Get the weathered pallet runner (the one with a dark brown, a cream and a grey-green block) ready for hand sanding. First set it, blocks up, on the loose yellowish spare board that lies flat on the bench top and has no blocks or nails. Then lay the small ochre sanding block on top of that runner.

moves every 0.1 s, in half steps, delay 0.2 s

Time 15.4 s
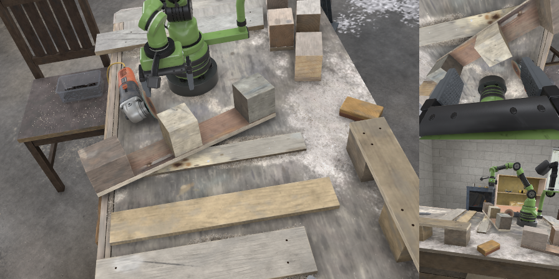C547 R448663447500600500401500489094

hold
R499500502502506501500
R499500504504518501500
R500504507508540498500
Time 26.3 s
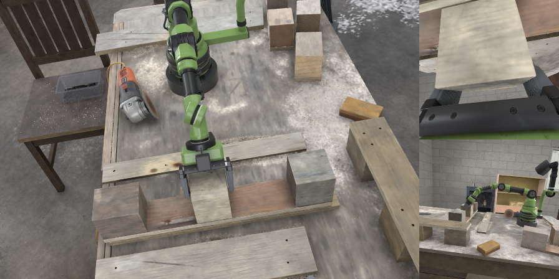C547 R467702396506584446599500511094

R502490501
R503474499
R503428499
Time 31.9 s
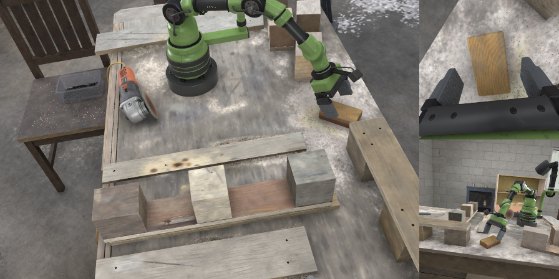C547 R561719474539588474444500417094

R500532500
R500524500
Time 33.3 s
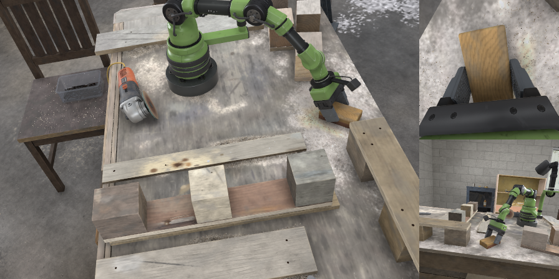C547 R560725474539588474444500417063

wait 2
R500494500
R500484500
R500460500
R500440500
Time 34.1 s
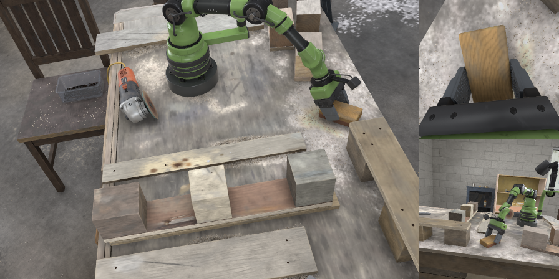C547 R560721474539588474444500417063

R500462500
R500480500
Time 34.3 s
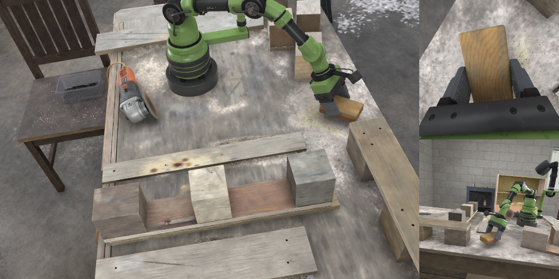C547 R560716474539588474444500417063

hold
hold
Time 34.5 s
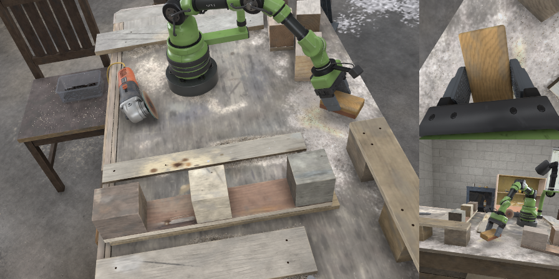C547 R560713474539588474444500417063

hold
R490494493500504500500
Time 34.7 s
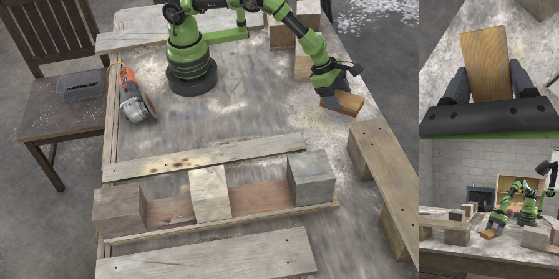C547 R560712474539588474444500417063

R475486484500506500500
R450474467500512500500
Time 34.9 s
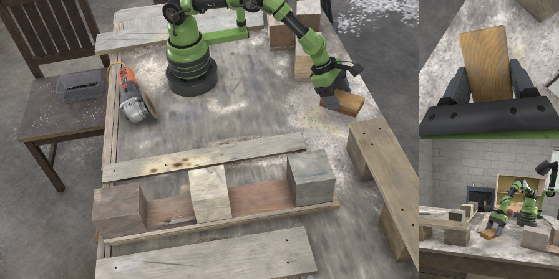C547 R560712474539588474443500418063

R426464452500518500500
R406454439500524500500
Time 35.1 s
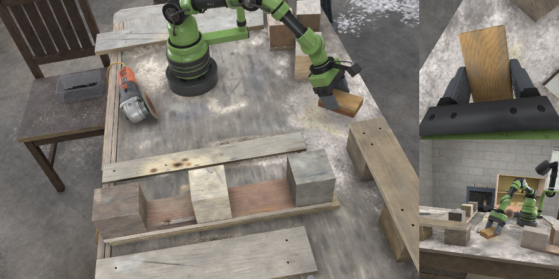C547 R556710471538588472441500419063

R393448430500528500500
R385446423500530500500
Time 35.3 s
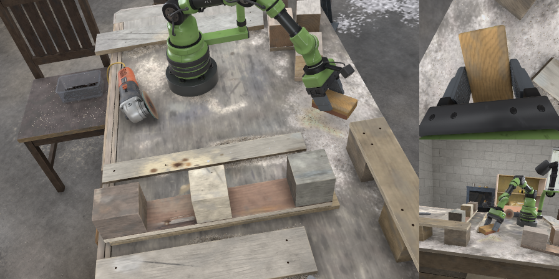C547 R550707467537588471437500422063

R381448418499530502500
R381450415499530502500
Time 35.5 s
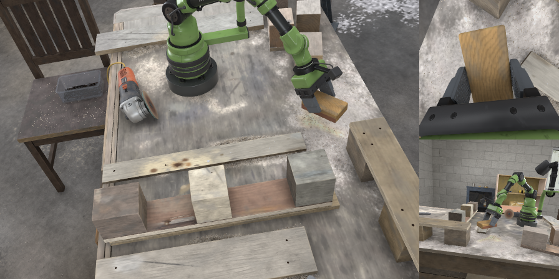C547 R541703462535588468431501428063

R382450414499530502500
R382452414500532500500
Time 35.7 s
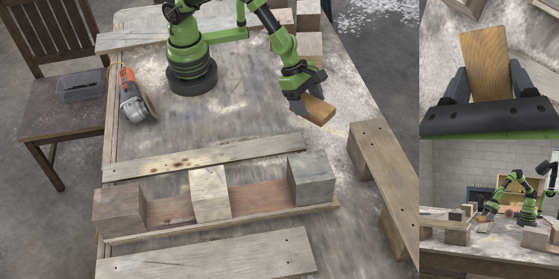C547 R529698453531588464424500435063

R383452412500532500500
R382454409499532502500
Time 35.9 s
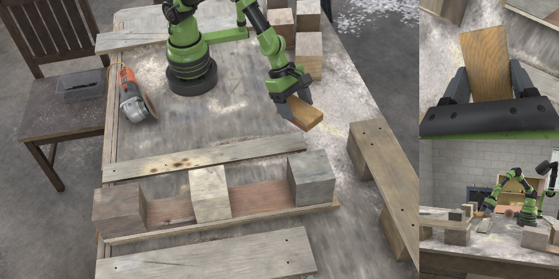C547 R520694446528588462419501442063

R384454408499530502500
R383458405499530502500
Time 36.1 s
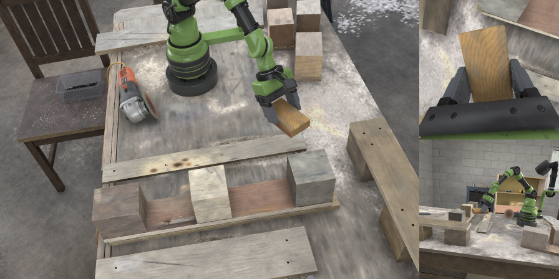C547 R513691441525588460415501447063

R384462403500532500500
R385468401500532500500
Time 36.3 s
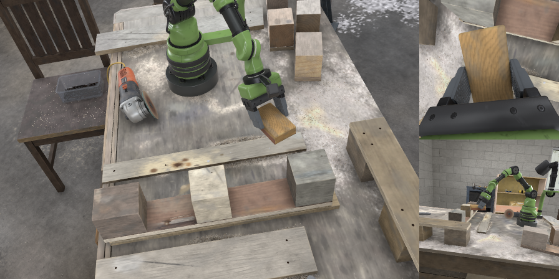C547 R501687432521588458410500456063

R386474400500532500500
R386480397499532502500
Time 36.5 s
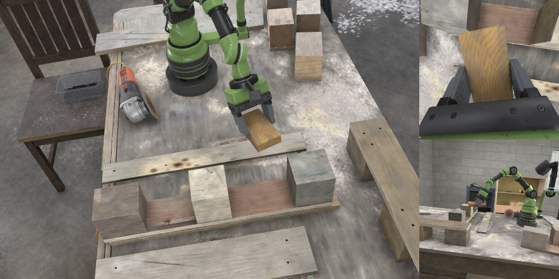C547 R494685426518588457407500463063

R387488398499532502500
R394500402499530502500
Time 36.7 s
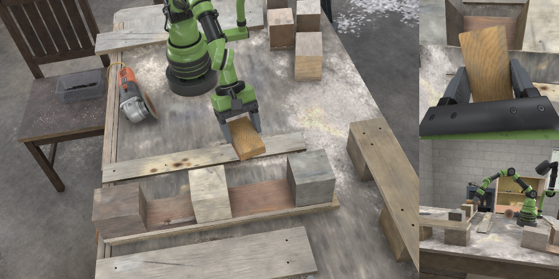C547 R485683418514588455404500471063

R404512409499528502500
R426530430500520500500
